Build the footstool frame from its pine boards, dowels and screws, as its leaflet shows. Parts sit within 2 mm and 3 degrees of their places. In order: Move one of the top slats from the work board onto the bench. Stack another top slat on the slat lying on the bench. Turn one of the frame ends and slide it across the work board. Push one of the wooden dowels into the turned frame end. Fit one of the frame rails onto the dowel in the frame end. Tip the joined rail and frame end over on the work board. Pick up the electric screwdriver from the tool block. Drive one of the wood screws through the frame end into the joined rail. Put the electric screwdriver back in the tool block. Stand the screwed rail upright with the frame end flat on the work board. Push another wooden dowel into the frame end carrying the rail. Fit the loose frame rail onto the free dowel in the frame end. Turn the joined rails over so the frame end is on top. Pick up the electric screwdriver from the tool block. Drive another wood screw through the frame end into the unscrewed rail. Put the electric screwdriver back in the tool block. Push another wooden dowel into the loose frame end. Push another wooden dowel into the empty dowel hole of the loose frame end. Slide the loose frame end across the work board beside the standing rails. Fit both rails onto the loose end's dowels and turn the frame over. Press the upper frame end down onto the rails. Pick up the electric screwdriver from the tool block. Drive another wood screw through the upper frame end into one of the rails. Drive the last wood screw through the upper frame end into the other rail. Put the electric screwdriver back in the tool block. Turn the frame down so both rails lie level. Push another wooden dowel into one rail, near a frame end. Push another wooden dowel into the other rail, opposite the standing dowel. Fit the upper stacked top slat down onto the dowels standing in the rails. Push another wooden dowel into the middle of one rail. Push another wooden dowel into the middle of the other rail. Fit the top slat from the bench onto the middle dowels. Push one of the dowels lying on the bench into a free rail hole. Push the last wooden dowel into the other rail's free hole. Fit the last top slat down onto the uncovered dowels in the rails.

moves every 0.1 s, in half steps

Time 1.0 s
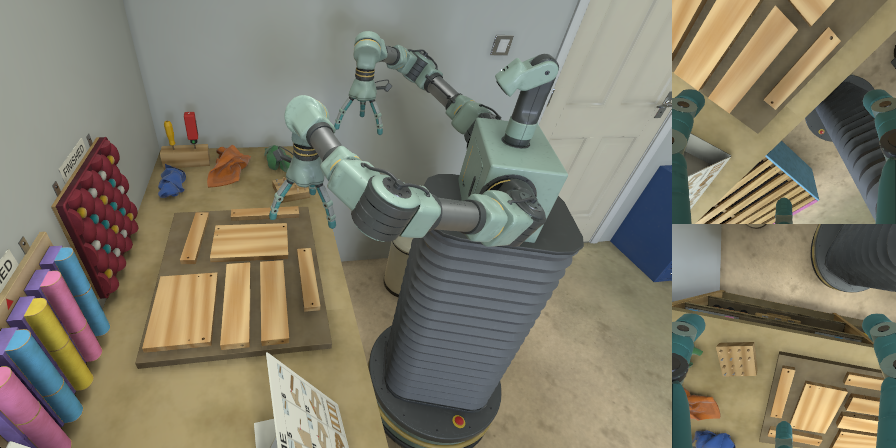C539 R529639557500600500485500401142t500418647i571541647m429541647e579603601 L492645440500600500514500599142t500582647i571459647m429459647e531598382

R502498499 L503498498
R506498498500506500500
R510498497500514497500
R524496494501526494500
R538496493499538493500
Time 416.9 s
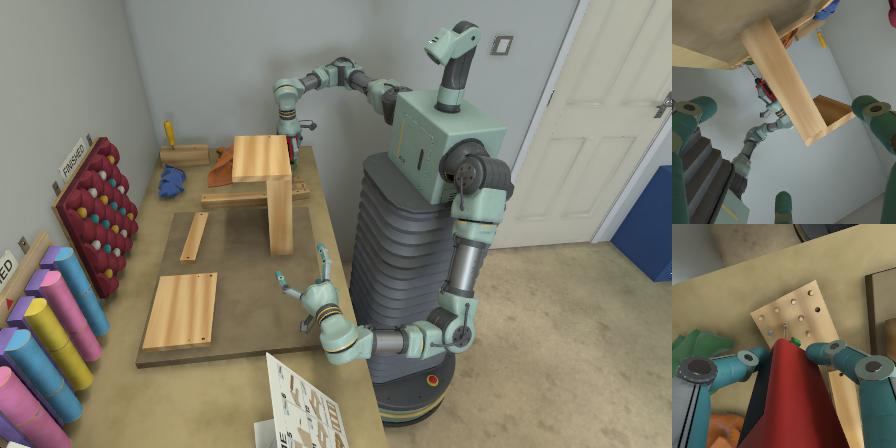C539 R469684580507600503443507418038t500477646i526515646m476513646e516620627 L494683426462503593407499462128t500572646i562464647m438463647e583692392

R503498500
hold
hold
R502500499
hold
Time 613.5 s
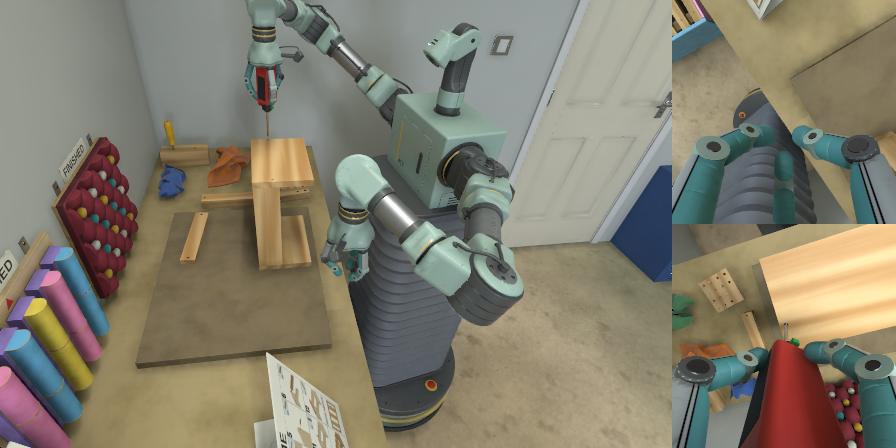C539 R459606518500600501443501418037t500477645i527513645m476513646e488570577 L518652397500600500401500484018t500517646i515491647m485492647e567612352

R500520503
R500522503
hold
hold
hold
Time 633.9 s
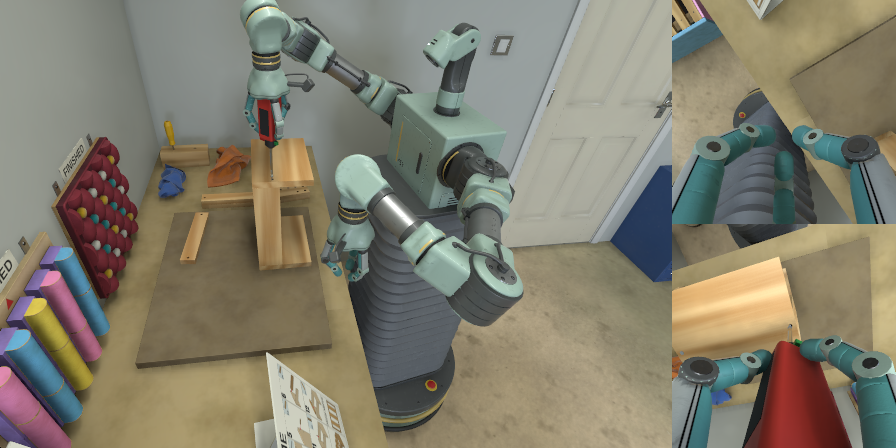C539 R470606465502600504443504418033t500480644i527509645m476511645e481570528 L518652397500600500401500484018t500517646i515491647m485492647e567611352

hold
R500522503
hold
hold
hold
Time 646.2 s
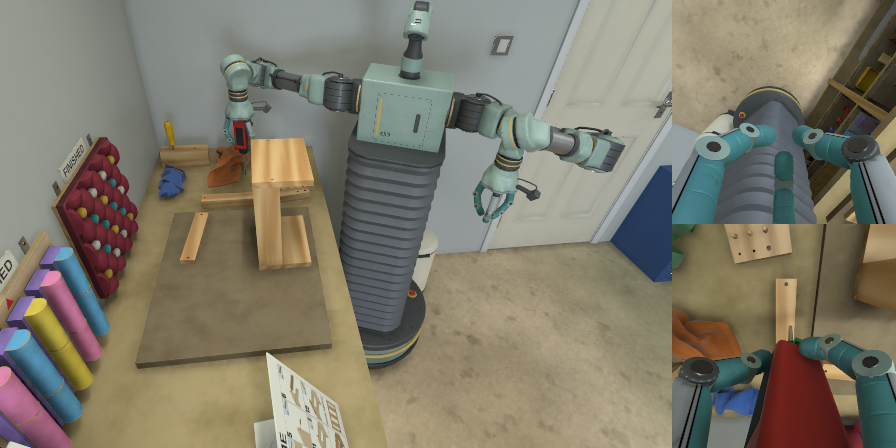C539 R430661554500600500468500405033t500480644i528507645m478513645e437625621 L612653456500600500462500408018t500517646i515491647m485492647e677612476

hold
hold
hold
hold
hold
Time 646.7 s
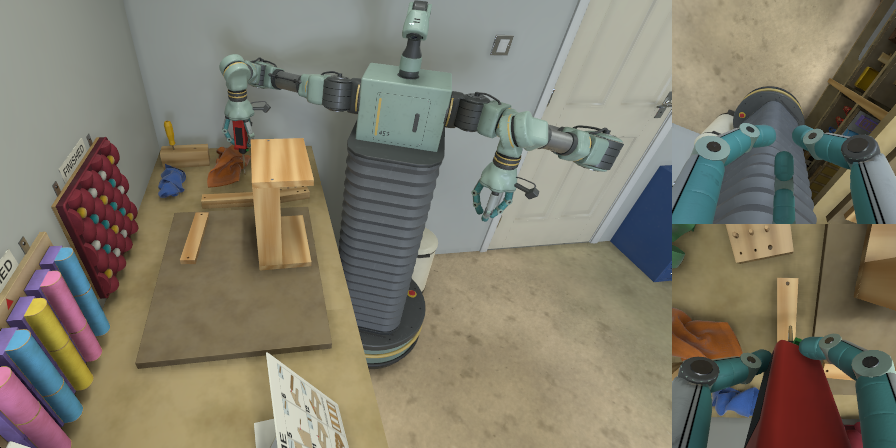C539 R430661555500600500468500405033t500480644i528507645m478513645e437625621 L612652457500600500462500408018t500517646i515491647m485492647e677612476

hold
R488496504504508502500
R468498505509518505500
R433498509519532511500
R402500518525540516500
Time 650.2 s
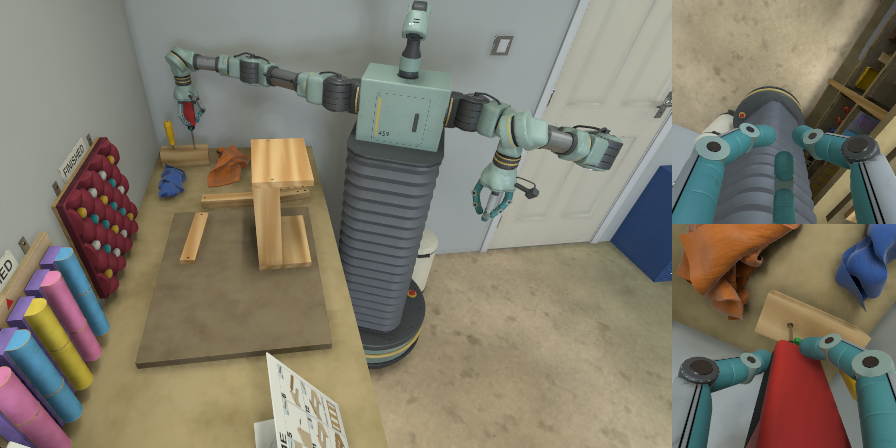C539 R363677624502600502401502488033t500480644i528507645m478513645e432620614 L612652457500600500462500408018t500517646i515491647m485492647e677612476

hold
hold
hold
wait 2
R504512502
R504530502
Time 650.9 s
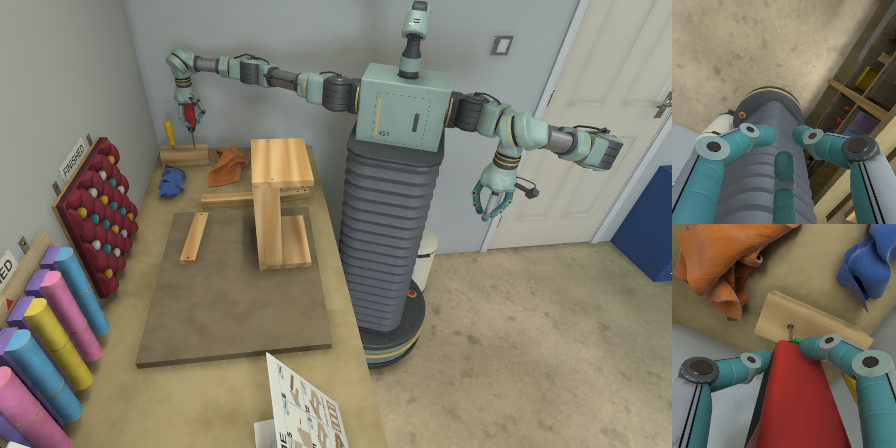C539 R363679624502600502401502488033t500480644i528507645m478513645e432621614 L612652457500600500462500408018t500517646i515491647m485492647e677612476

R501548502
R501552502
R501544502
R503530500
R503518500
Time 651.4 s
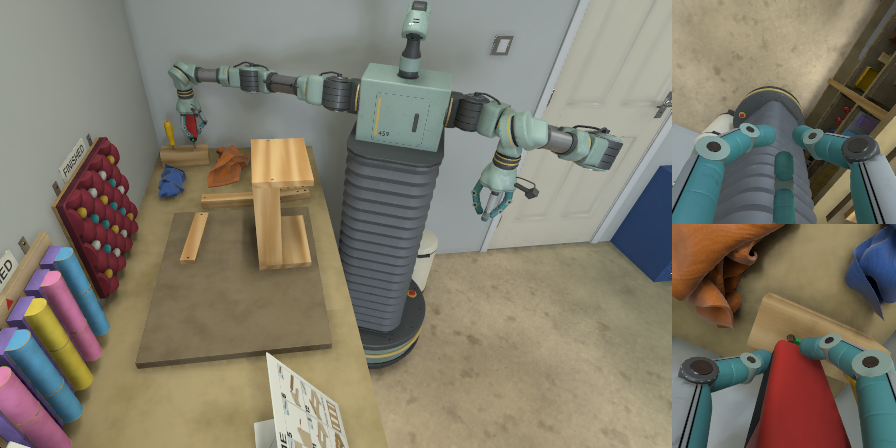C539 R363690624502600502401502488033t500480644i528507645m478513645e432627613 L612652457500600500462500408018t500517646i515491647m485492647e677612476

R503514500
hold
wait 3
R503496500t500517491i474489487m525487486
Rt500499500i499500500m501500500
Rt500499500i501500500m499501500
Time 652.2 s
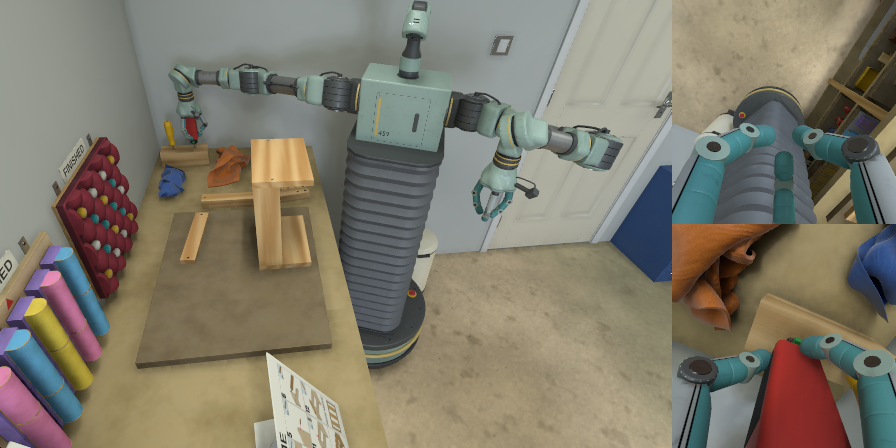C539 R363692624502600502401502488037t500479645i530508645m476513646e431628612 L612652457500600500462500408018t500517646i515491647m485492647e677612476

Rt500498500i502501500m498501500
Rt500497500i502501500m498502500
Rt500489500i505506500m494504500
Rt500479501i514513501m485509500
Rt500476502i517518501m483510501
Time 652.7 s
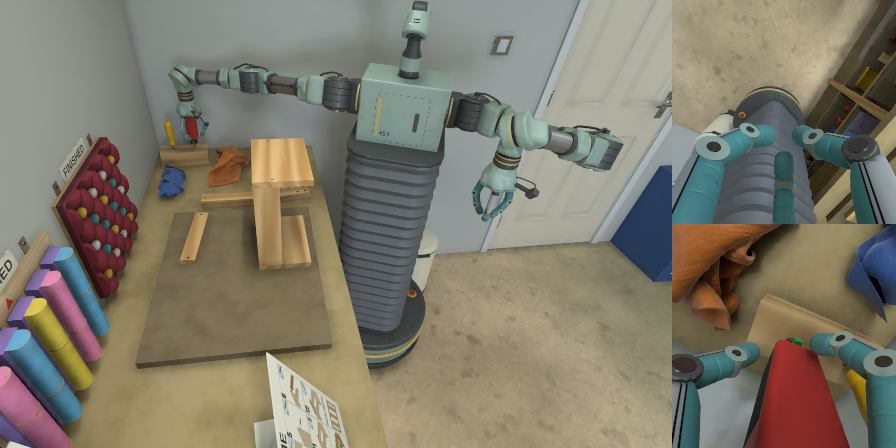C539 R363692624502600502401502488062t500463646i539516646m467519646e431628612 L612652457500600500462500408018t500517646i515491647m485492647e677612476

Ri512513501
Ri505507500
Rt500497500
Ri500501500
Rt500499500
Ri500501500
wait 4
R504488502
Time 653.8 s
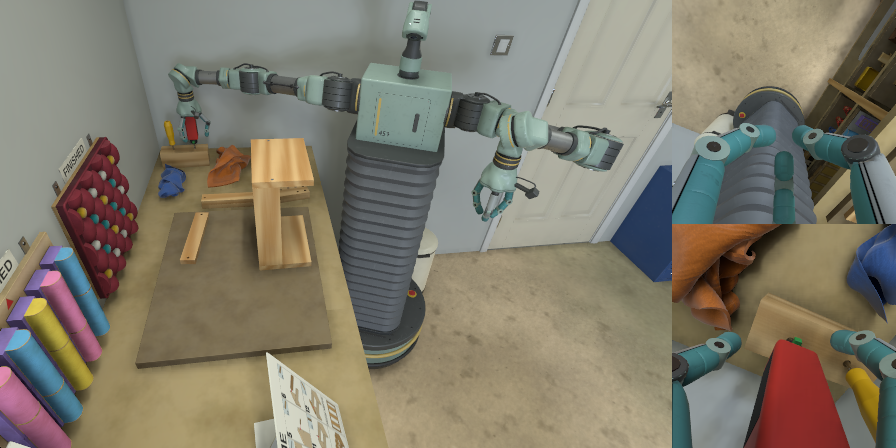C539 R363692624502600502401502488086t500450647i546527647m457525647e431628612 L612652457500600500462500408018t500517646i515491647m485492647e677612476

R504472502
R504454502
R501442502i498499500
R504438502i497499500
R503436500
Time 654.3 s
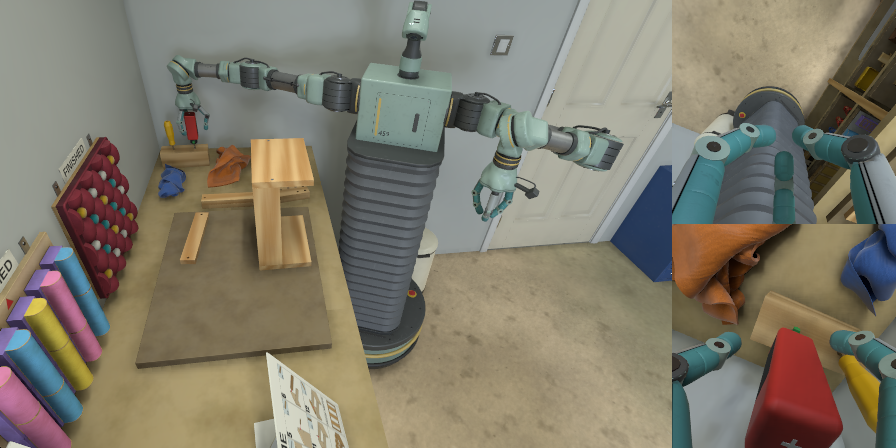C539 R363683624502600502401502488085t500450647i545526647m457525647e432623614 L612652457500600500462500408018t500517646i515491647m485492647e677612476

R503436500
R501436502
R503436500
R504434499500498500500
R508434491499492498500e503468498
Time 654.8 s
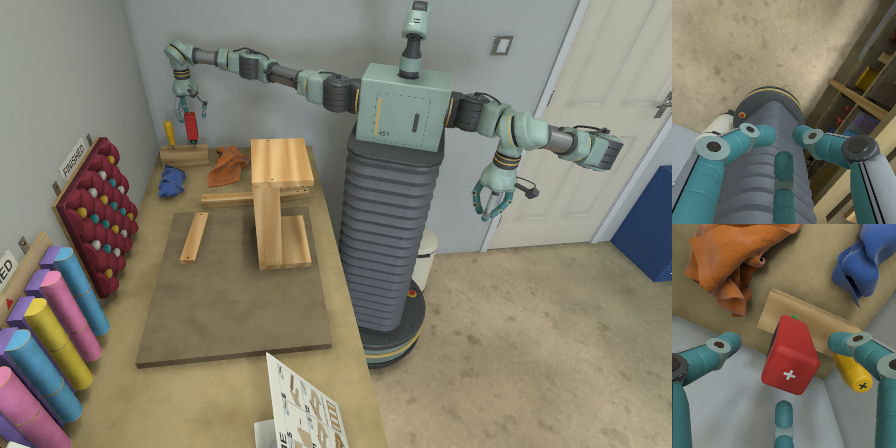C539 R363669624502600502401502488084t500450647i544526647m457525647e432615614 L612652457500600500462500408018t500517646i515491647m485492647e677612476

R515436473498484497500
R525438445496474495500
R539440414497466492500
R557444390495462491500
R570450378493458491500
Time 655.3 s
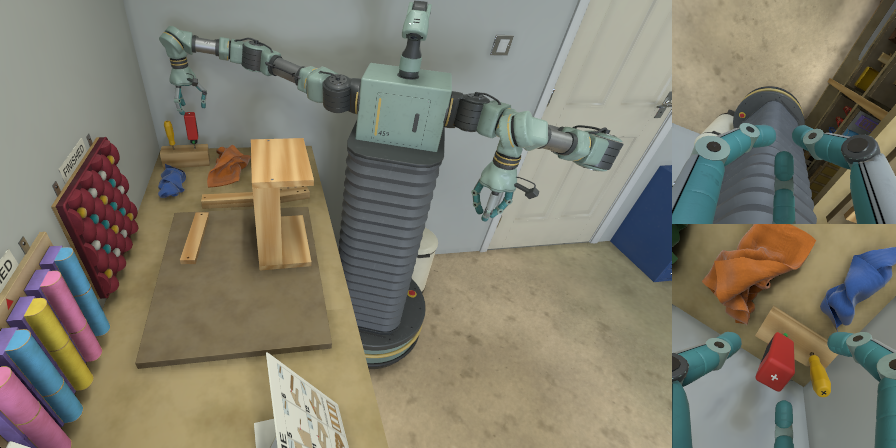C539 R369656610506600501405506469084t500450647i544526647m457525647e435607618 L612652457500600500462500408018t500517646i515491647m485492647e677612476

R580456377492454493500e520486525
R586460380494452495500e516496521
R597460387494450499500
R606458395494448502500
R612458413495444506500
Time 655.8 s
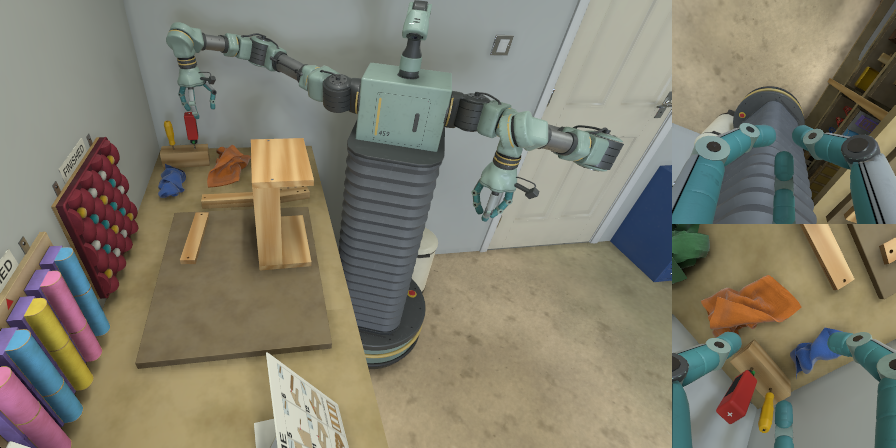C539 R388647584508600500423506437084t500450647i544526647m457525647e440605623 L612652457500600500462500408018t500517646i515491647m485492647e677612476

R612458436496444511500
R596464461497452512500
R568472483497462510500
R539484495499476506500
hold
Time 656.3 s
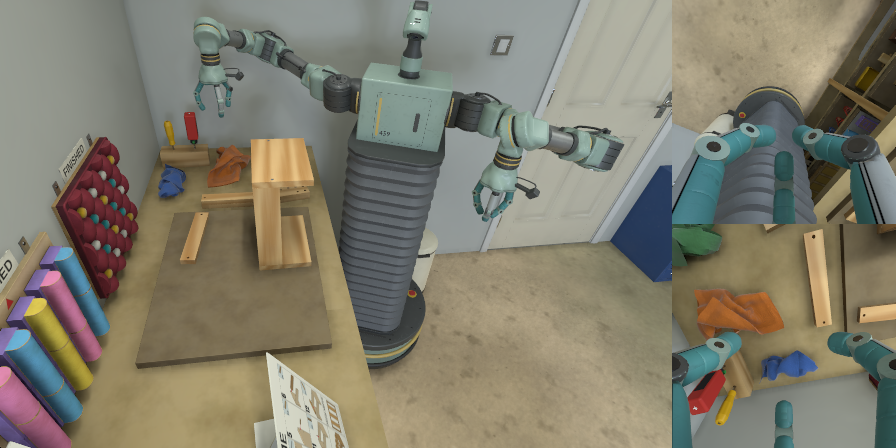C539 R407640575499600501448500414084t500450647i544526647m457525647e445603629 L612652457500600500462500408018t500517646i515491647m485492647e677612476

hold
hold
hold
hold
B501501498
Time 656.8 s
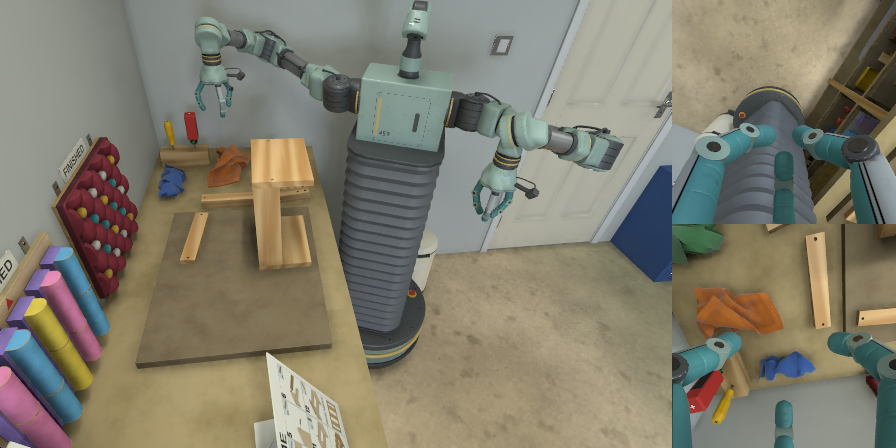C539 R407641575500600501449500414084t500450647i544526647m457525647e445603629 L612652457500600500462500408018t500517646i515491647m485492647e677612476

B502504492
B505508483
B508513472
B512518463
B514522454
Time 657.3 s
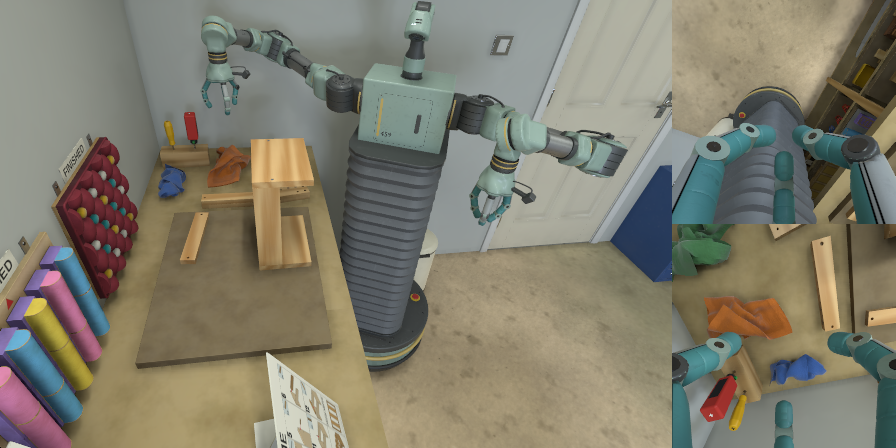C539 R411641582500600501444500417084t500450647i544526647m457525647e454603633 L608652450500600500455500410018t500517646i515491647m485492647e675612464

B517526446
B519529437
B522532430
B524534425
B526537420
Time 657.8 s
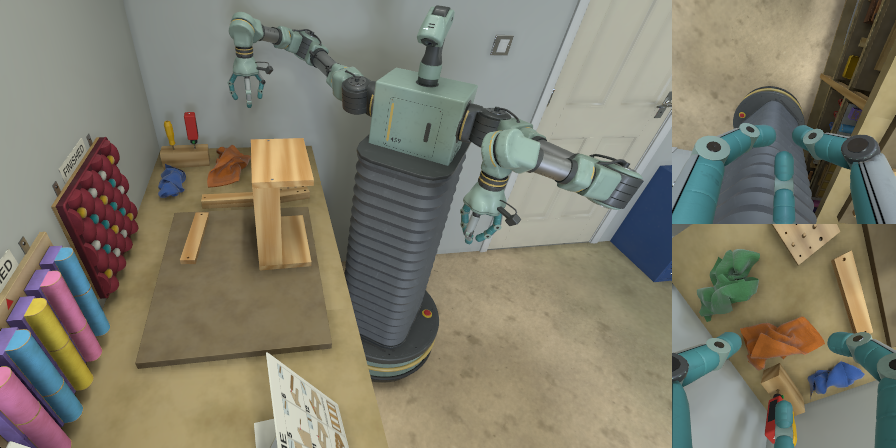C539 R428640599500600501429500430084t500450647i544526647m457525647e483603643 L596652433500600500439500421018t500517646i515491647m485492647e662612429

B527539416
B528540413
B529540411
B530541410
R501498502 B529541411
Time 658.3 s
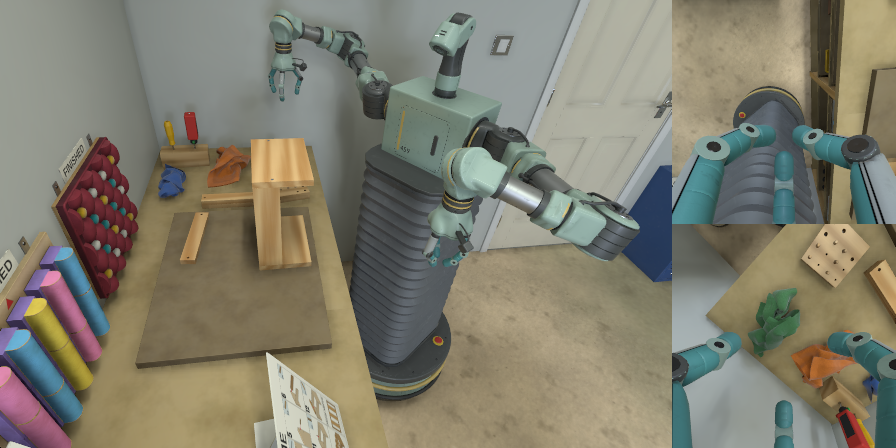C539 R463640621500600501410500457084t500450647i544526647m457525647e525603645 L568652409500600500417500445018t500517646i515491647m485492647e632612388

B528540413
B527539415
B526537419
B525535424
B523532430
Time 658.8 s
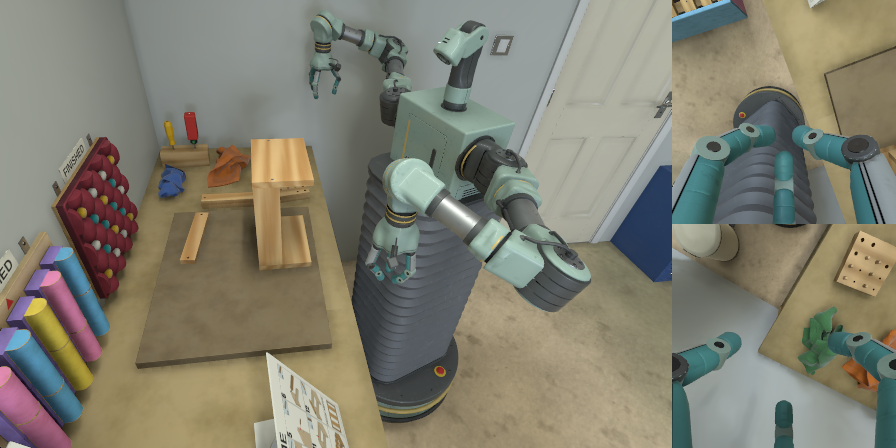C539 R498640629500600501401500484084t500450647i544526647m457525647e564603635 L538653396500600500404500471018t500517646i515491647m485492647e593612358

B520530436
B517526443
B515523452
B512518461
B509514470
